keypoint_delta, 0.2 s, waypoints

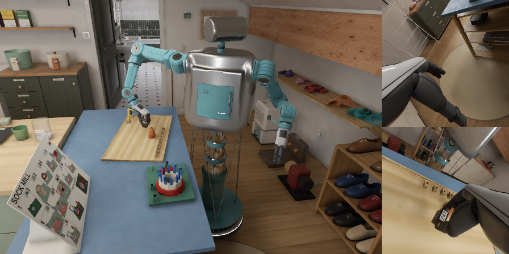R -292 723 1458, 0 100 0, 90 0 -44, 12, tips 15 29 124, 15 68 125, 6 43 65. L 456 705 1093, 2 99 15, 29 -14 94, 96, tips 15 12 123, 21 -106 124, 4 -106 125. Base. Camera 794, 1 45 89, 100 -1 0

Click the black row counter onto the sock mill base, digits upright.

R492474458511500494492500510t505538482i507461481m500500499 L500500500 B500500500
